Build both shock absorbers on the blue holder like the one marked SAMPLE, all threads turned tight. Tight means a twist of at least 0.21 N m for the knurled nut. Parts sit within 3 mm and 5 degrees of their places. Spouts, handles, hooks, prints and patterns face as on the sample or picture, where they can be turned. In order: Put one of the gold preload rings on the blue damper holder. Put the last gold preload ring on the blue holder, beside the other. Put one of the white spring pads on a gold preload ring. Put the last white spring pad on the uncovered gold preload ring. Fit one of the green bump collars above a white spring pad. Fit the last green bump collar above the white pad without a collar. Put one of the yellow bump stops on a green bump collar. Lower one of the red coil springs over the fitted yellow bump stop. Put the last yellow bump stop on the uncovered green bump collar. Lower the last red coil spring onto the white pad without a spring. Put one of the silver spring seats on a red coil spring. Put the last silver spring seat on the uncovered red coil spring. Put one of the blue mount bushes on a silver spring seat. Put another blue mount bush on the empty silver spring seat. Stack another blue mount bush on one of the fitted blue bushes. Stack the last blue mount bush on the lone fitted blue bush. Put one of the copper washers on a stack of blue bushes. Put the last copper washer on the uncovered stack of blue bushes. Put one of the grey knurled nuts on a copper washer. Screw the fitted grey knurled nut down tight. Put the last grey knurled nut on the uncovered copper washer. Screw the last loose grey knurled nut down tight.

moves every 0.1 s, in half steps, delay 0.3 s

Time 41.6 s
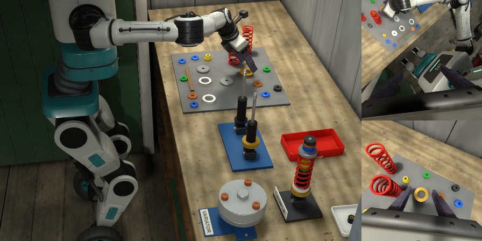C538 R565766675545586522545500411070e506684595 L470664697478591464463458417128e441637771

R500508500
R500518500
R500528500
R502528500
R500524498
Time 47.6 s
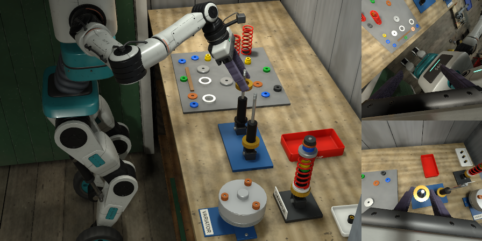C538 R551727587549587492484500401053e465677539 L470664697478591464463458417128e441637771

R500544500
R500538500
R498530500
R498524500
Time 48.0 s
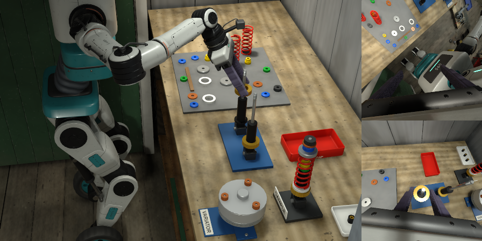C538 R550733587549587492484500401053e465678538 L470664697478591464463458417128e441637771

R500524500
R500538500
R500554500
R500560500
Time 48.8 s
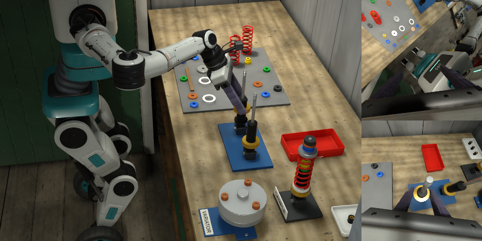C538 R550751587549587492484500401053e466682538 L470664697478591464463458417128e441637771

R500516500
R500508500
hold
hold
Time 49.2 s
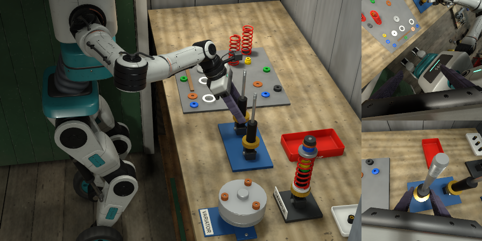C538 R550758587549587492484500401053e467684539 L470664697478591464463458417128e441637771

R500502500500500500517
hold
hold
hold
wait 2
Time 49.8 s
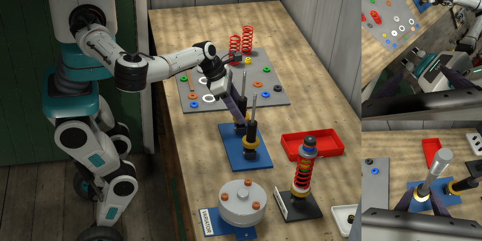C538 R551759587550586492484500401053e467684539 L470664697478591464463458417128e441637771

R500498500
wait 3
R488498502
R472494505
R450490513
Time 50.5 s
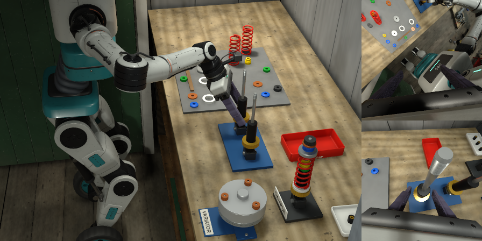C538 R551759587550586492484500401070e467684539 L470664697478591464463458417128e441637771

R433488522500496500494
R435492548500488500500
R450498573500482500500e516486508
R466506593500476502500
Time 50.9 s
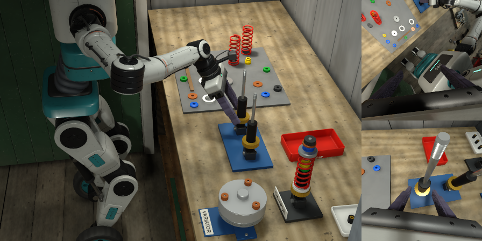C538 R544758588550586492484500401070e464685537 L470664697478591464463458417128e441637771

R475510605500470502500
R477512607500468502500
R479510606500470500500
R482508596502474500500e559482549
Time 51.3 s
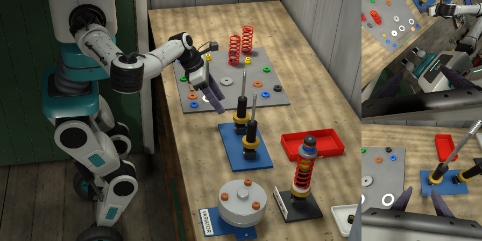C538 R534757600551586497494500400064e466683538 L470664697478591464463458417128e441637771

R482510580502478500500
R489522556502484500500
R493534532500490500500
R498530514
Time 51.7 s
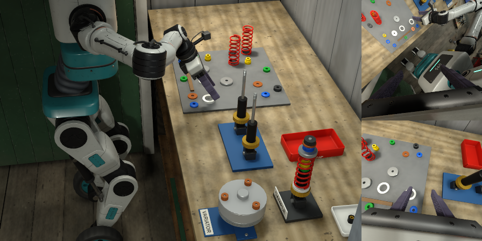C538 R529760625549587509518499402064e480680549 L470664697478591464463458417128e441637771

R498520504
R500510500
hold
hold
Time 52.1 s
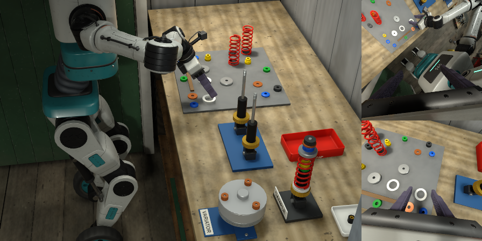C538 R527765633549586513526499404064e487681555 L470664697478591464463458417128e441637771

hold
hold
R500510498
R500518498
R498524500
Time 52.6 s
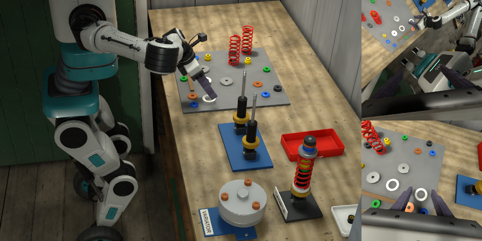C538 R527766634549586513526500404064e487682555 L470664697478591464463458417128e441637771

R498526500
R500522500
R502514500
R500506500
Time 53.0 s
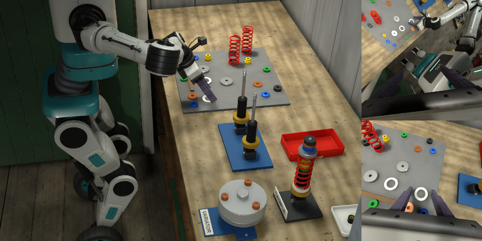C538 R527770633549586513526500403064e487683555 L470664697478591464463458417128e441637771

hold
hold
R500500500500500502460
R500500500500498502460
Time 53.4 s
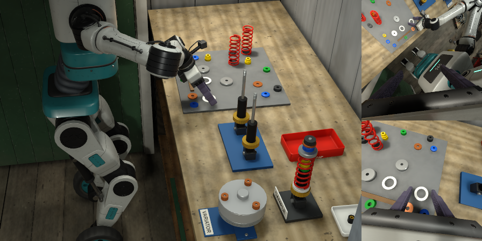C538 R527773633549586513526500404064e488685556 L470664697478591464463458417128e441637771

R502500500500498500460
hold
R500500500500500500490
R500500500500500500490
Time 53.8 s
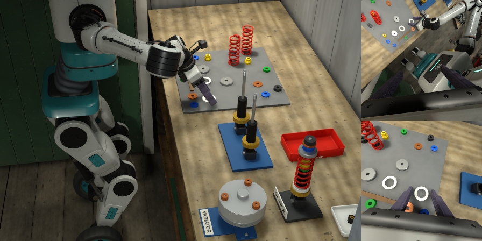C538 R527773633548587513527500404063e488685555 L470664697478591464463458417128e441637771

R500500500500500500490
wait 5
R500488500
R500472500
R500444500
R500420498500502500500e482458488
R502404492500504500500e474452483
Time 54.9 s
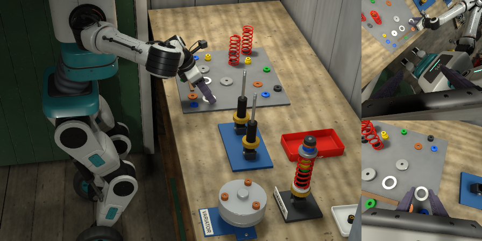C538 R527772633548587513527500404047e488685555 L470664697478591464463458417128e441637771

R508398482500506500500e467456477
R513402466500510500500
R519408450500514500500
R524416437500520500500
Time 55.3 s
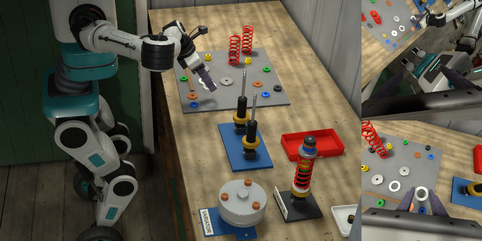C538 R527756632548586513526500403047e484677552 L470664697478591464463458417128e441637771

R528424427500522500500
R530430421498524500500
R530430419498524500500
R530428421498524500500e472490485
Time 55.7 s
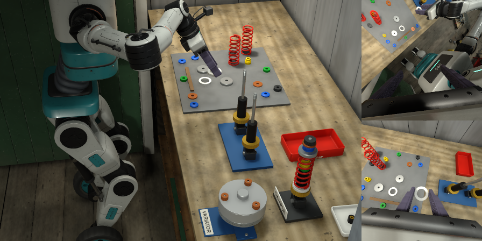C538 R531736622549587508516501401047e474672545 L470664697478591464463458417128e441637771

R528430421498524500500
R528430419500524500500
R530434417500524500500
R532444411498522500500
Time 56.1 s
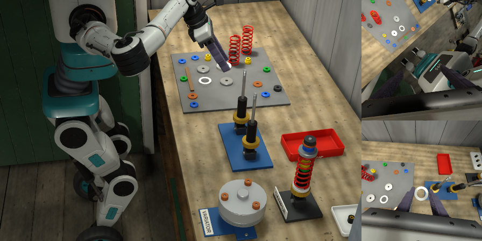C538 R537720605550587500499500400047e467672541 L470664697478591464463458417128e441637771

R534456407498518498500
R536468403498514498500
R536478401498512500500
R534492405498510500500e490506494
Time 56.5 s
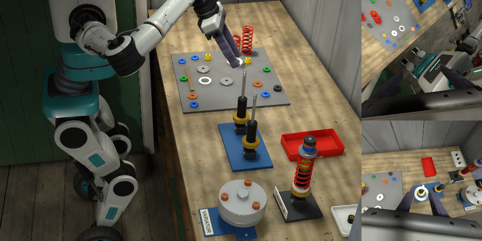C538 R543706587548587491482500402047e464671539 L470664697478591464463458417128e441637771

R532504415498506498500e486508492
R526530437498504498500
R515558460
R506578480
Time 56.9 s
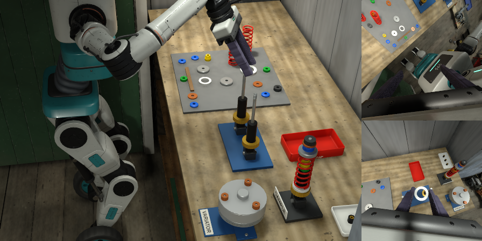C538 R551701566547587487473500404047e461673538 L470664697478591464463458417128e441637771

R502584494
R500574500
R500558502
R500538502
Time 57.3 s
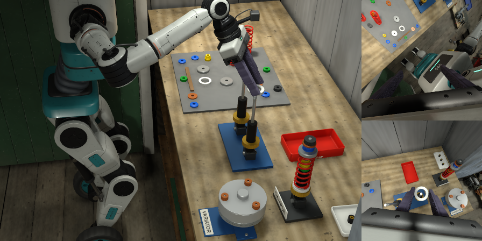C538 R555712556547587485471499404047e459678535 L470664697478591464463458417128e441637771

R500524502
hold
hold
hold
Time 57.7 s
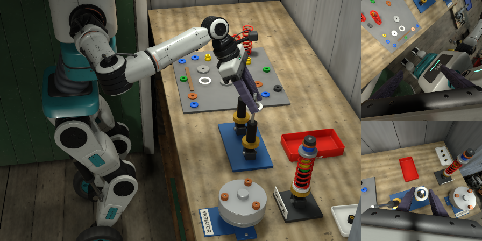C538 R555725556548587485471499404047e457683534 L470664697478591464463458417128e441637771

hold
hold
R500514500
R500528500
R500540498
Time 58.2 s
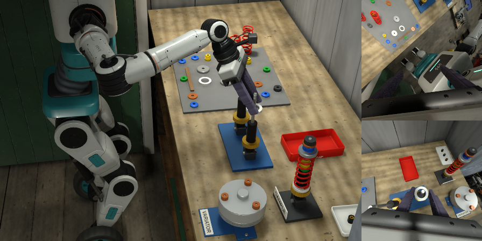C538 R555727556548587485471500404047e456683534 L470664697478591464463458417128e441637771

R500546498
R500540500502500498500
R500530502
R500528500
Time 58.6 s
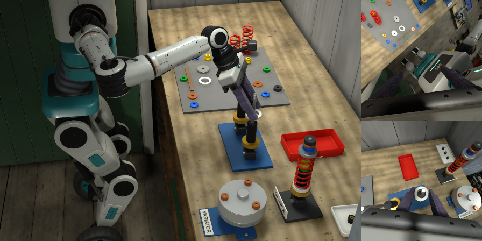C538 R555732556547587485471500404047e456684534 L470664697478591464463458417128e441637771

R500534500
R500548500
R500560500
R500558500
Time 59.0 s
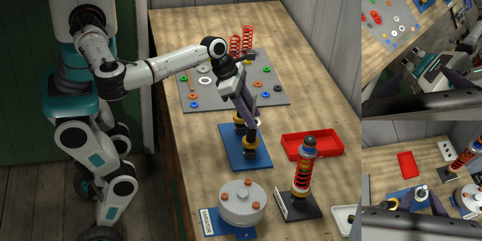C538 R555740556548587486471501404047e455686533 L470664697478591464463458417128e441637771

R500544500
R500530500
R500520500
hold
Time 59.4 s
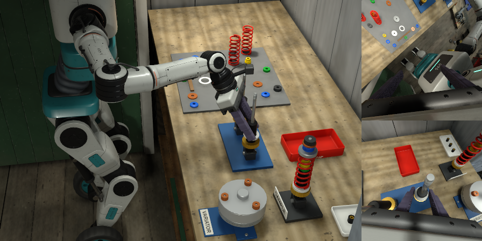C538 R555752556548586486471501404047e455688533 L470664697478591464463458417128e441637771

hold
hold
R500504500500500502517
hold
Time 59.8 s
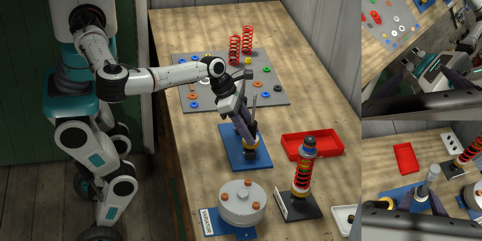C538 R555755556549586486471501404047e455688533 L470664697478591464463458417128e441637771

R500502500
hold
hold
hold
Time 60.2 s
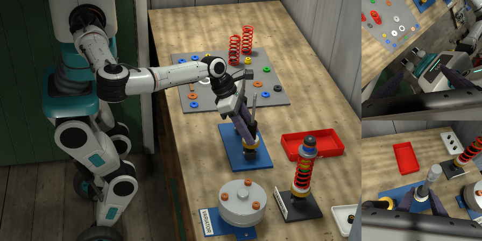C538 R555755556548587486471500404047e455688533 L470664697478591464463458417128e441637771

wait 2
R488498504
R474496509
R450492517
R429490526
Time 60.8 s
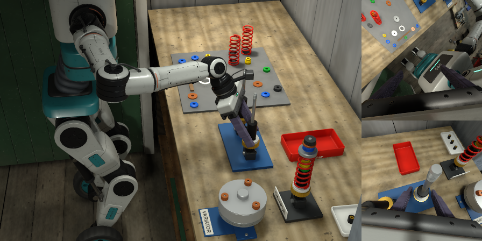C538 R555756556548587486471500404064e455688533 L470664697478591464463458417128e441637771

R427494548500494500500
R438500569500488500500
R462510589500482500500
R484518602500478502500
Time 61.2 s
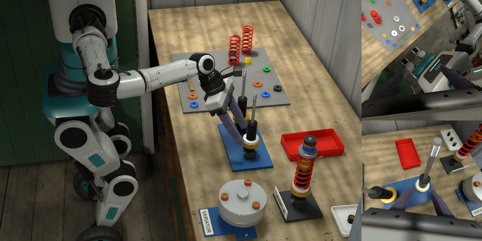C538 R545754560548587486471500404064e448691531 L470664697478591464463458417128e441637771

R493518610500474502500
R493514610500474502500e561474522
R489510610502474500500e565472526
R487504610502472500500
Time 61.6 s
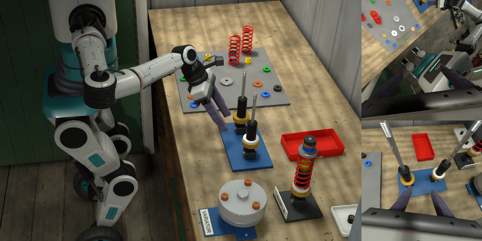C538 R536755575550586490481500402064e449691531 L470664697478591464463458417128e441637771

R483506610500472500500
R485504610500474500500
R485504610502474500500e573476552
R483504610502474500500
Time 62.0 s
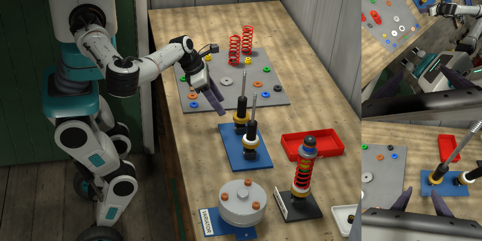C538 R533758602550587501503500400064e463685537 L470664697478591464463458417128e441637771

R483502610500474500500
R485502610500474500500
R485504608502474500500
R483504606502474500500e552486571
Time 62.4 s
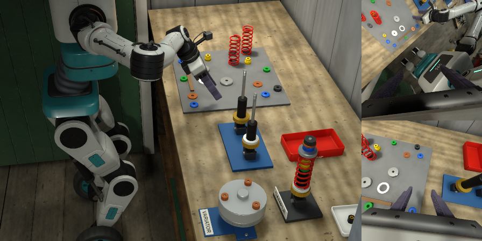C538 R530759625549586511522500402064e479680548 L470664697478591464463458417128e441637771

R486502596502476500500e544488571
R488504580500480500500
R491518556500486500500
R493532532502492500500
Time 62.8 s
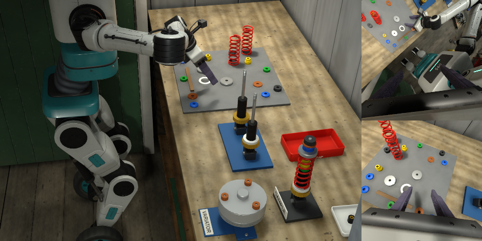C538 R527760649546586520541500409064e493678564 L470664697478591464463458417128e441637771

R498530514502496500500
R500520504
R500510500
hold
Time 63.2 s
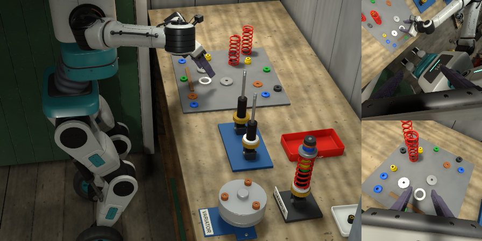C538 R525764662544587525550500413064e499679575 L470664697478591464463458417128e441637771

hold
hold
R500510498
R500518498
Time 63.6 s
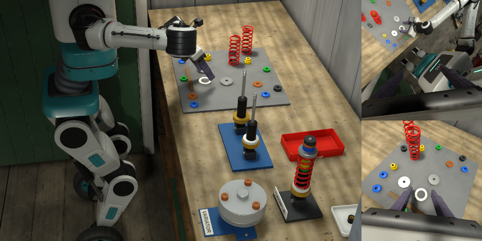C538 R524766663543586526551500414064e500681575 L470664697478591464463458417128e441637771

R500524500
R500524500
R500520500
R500514500
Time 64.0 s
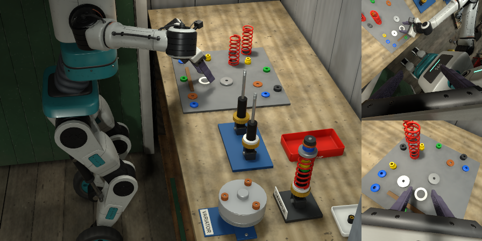C538 R524769662543586526551500414064e500682575 L470664697478591464463458417128e441637771

R500508500
hold
hold
R500500500500500500460
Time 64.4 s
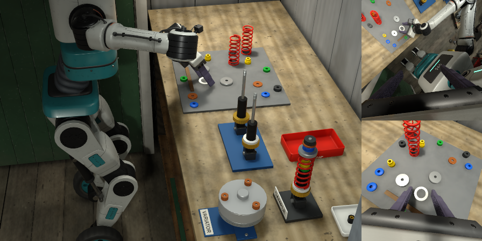C538 R525773662543586526551500414064e501685576 L470664697478591464463458417128e441637771

R500500500500500500460
R500500500500500500460
R500500500500500500460
R500500500500500500490
R500500500500500500490
R500500500500500500490
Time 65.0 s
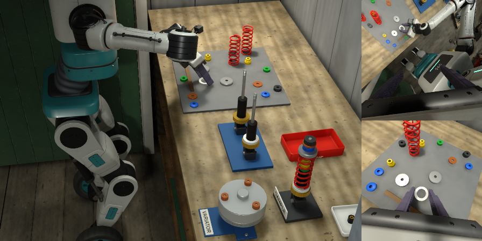C538 R525773662543586526551500414046e501686576 L470664697478591464463458417128e441637771

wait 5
R500486500
R500470498500502500500
R506448482500506500500
R515432462500512500500
R521422443500518502500
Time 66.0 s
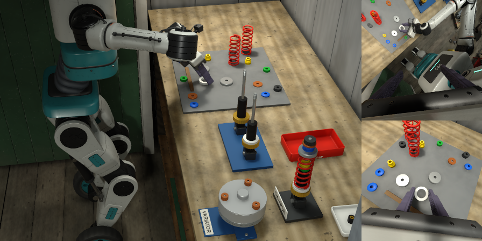C538 R525772662543586526551500414046e501685576 L470664697478591464463458417128e441637771

R524420431500522500500e457454445
R526420427498524500500
R526420427498524500500
R526420427498524500500
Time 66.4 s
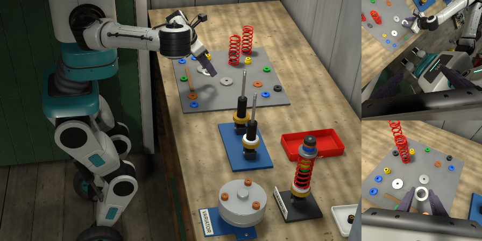C538 R528756653545586521541501409046e496677568 L470664697478591464463458417128e441637771

R528420425500524500500
R528418425500524500500
R526418427498524500500
R526420427498524500500e467480477
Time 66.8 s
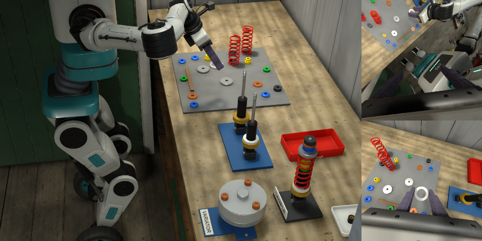C538 R533738637549586513525500403046e486670557 L470664697478591464463458417128e441637771

R526420427498524500500
R526420425500524500500
R526424423500524500500
R530432417498520500500
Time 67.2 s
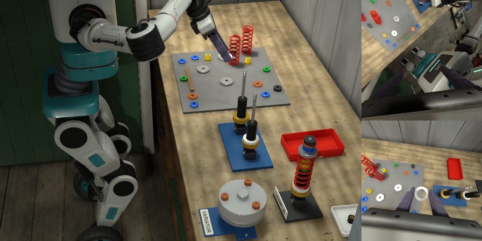C538 R539721621550587504507500400046e477667549 L470664697478591464463458417128e441637771

R530444411498518500500
R530466413500514500500
R528486421500510498500e478510483
R521520441498508498500
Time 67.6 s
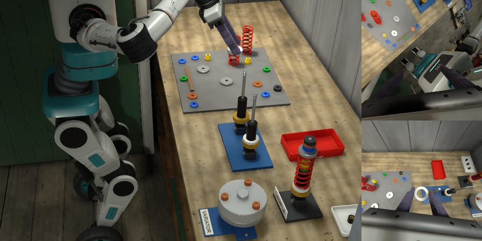C538 R545705603549587496491500400046e472666546 L470664697478591464463458417128e441637771

R513550462
R506576482
R502586494
R500580500
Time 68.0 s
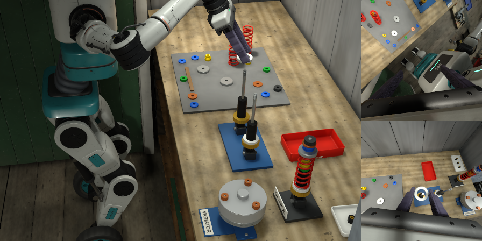C538 R550705588549587492484500401046e467669542 L470664697478591464463458417128e441637771

R500562502
R500542502
R500524500
R500510500
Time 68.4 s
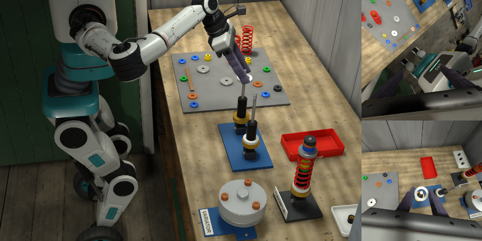C538 R551722587550586492484500401046e465676539 L470664697478591464463458417128e441637771

hold
hold
R500500500
hold
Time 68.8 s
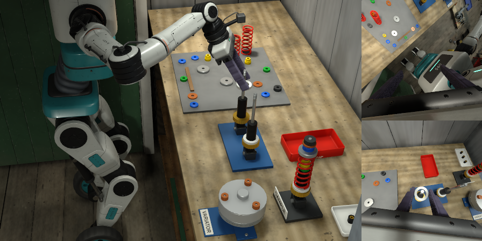C538 R551727587550586492484500401046e465678539 L470664697478591464463458417128e441637771

hold
R500512500
R500528500
R500542500
R500546500
R500540500
R498530500e500502500
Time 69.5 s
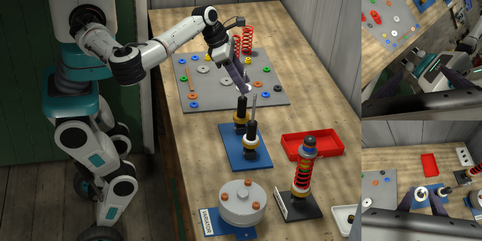C538 R551731587550586492484500401046e465678538 L470664697478591464463458417128e441637771

R498528500e498496500
R500532500e502500502
R502548500e504512500
R500560500
